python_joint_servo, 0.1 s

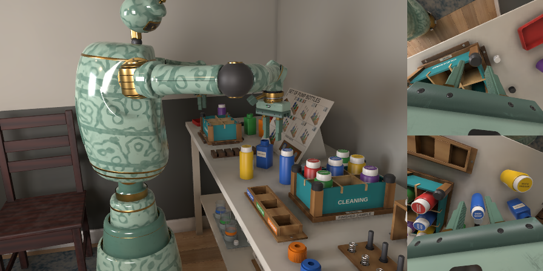R joints 99 44 -95 99 124 -105 59, 498 -216 991, 0 0 -100, -50 86 0, 40. L joints 83 87 -84 86 119 -97 -7, 394 591 952, 0 1 -100, 57 82 1, 44. Torso joints 327. Base. Camera 79 -1316 1325, 16 95 -27, 98 -17 -4
right.servo_j([1.732, 0.762, -1.649, 1.734, 2.165, -1.832, 1.021])
right.gripper.move(0.040)
left.servo_j([1.453, 1.524, -1.473, 1.496, 2.081, -1.700, -0.119])
left.gripper.move(0.044)
torso.move(0.327)
base.move(0.000, 0.000, 0.000)

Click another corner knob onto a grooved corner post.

right.servo_j([1.735, 0.748, -1.652, 1.724, 2.168, -1.836, 1.028])
left.servo_j([1.448, 1.515, -1.476, 1.471, 2.083, -1.691, -0.139])
base.move(0.005, 0.014, 0.000)
